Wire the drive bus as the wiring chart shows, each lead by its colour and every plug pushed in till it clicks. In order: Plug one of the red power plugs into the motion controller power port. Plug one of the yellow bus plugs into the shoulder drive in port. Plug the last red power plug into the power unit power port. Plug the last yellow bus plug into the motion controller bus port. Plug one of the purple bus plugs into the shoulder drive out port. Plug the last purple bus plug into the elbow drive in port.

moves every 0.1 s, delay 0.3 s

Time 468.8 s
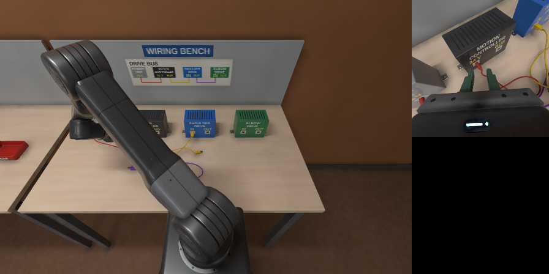C548 R413668408540569560583501445029e438549345 E500548

R553503490500514500500
R553503490500514500500
R553505490500515500500
R553506491500515499500
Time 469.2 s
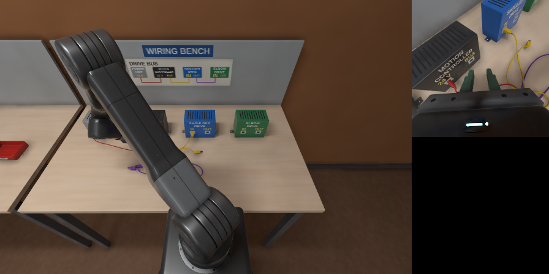C548 R437669405551570551570501429029e446545349 E500548

R552508491500516499500
R552509490500516500500
R550511490500517500500
R546512491501517500500
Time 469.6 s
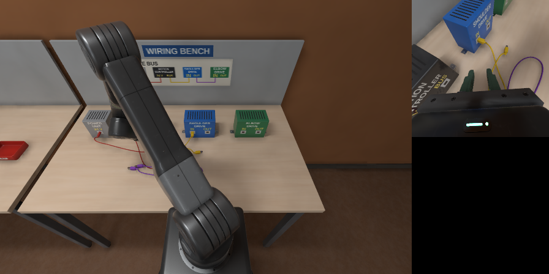C548 R459672401561569538553501415029e454545355 E500548

R539512492501516500500
R531510494500513500500
R521507495500510500500
R513504497500506500500
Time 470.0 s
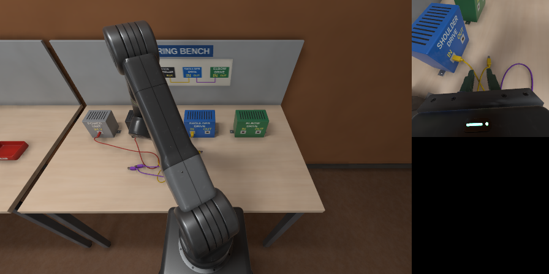C548 R480677397569569522529501404029e463547363 E500548

R506501498500503500500
R502500499
hold
hold
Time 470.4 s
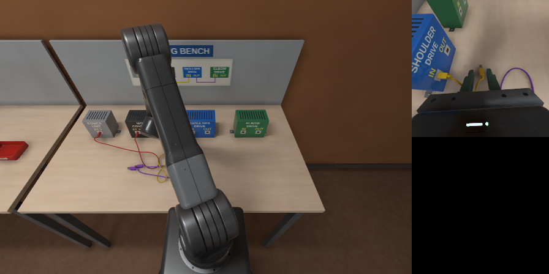C548 R488680396571569513517501401029e467549366 E500548

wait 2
R501499499500499498500
R501498500500497496500
R501498500500494494500
R502497500500492492500
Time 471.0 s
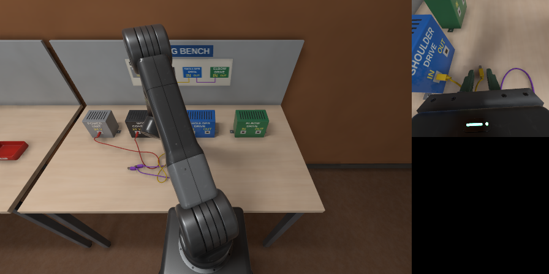C548 R488680396572568513517501401029e466550367 E500548

R504496500499491490500
R506496501499490491500
R507496501499490495500
R507496501499490498500
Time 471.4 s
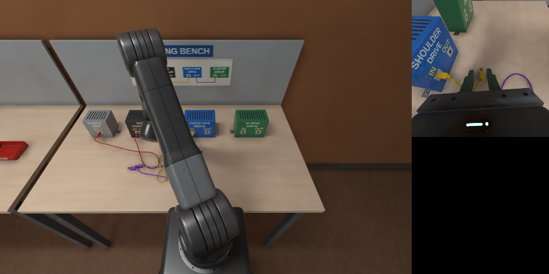C548 R489679396577560521528498404029e462552367 E500548

R507497501499489500500
R504498501499488501500
R502499500499485501500
R501499499499482500500
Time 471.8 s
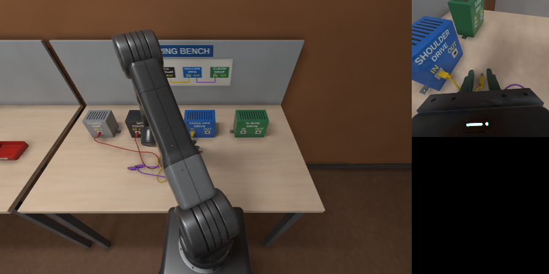C548 R491678397576557532542494410029e461551365 E500548

R500499499499481499500
R500499500499482499500
R500500500499482500500
R500500500499481500500
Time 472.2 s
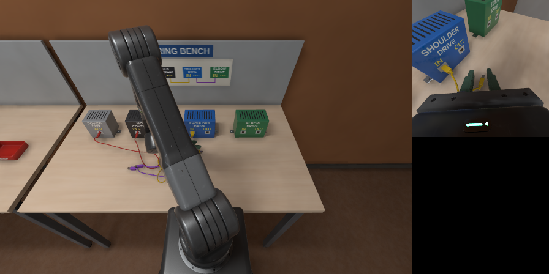C548 R492677397565558549564493423029e459549363 E500548

R500499499500481499500
R500499499500482499500
R500499499499482499500
R500499499499482499500
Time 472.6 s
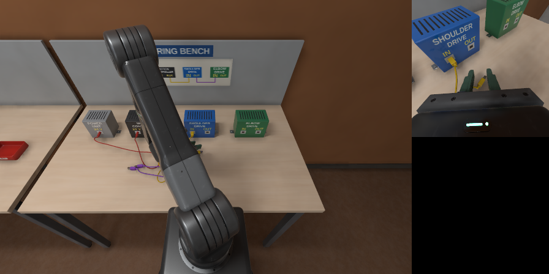C548 R491678398550558565583491444029e458549362 E500548

R500499499499481499500
R500499500499481499500
R500499500500482499500
R500500499500482499500
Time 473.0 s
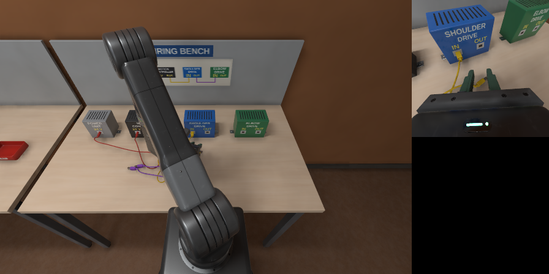C548 R491677398531559575595489469029e458550363 E500548

R500500499499481499500
R500499499499481499500
R500499499499481500500
R499499499499481500500
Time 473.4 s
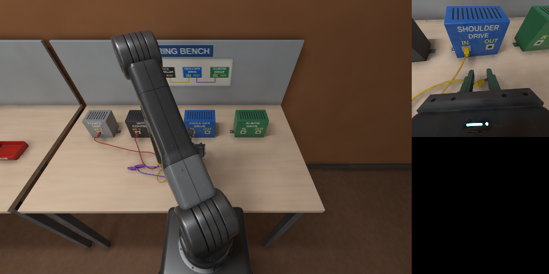C548 R491678398513559579599488493029e460553366 E500548

R499499499500481499500
R500499499500481499500
R500499499499482500500
R500499498499482500500
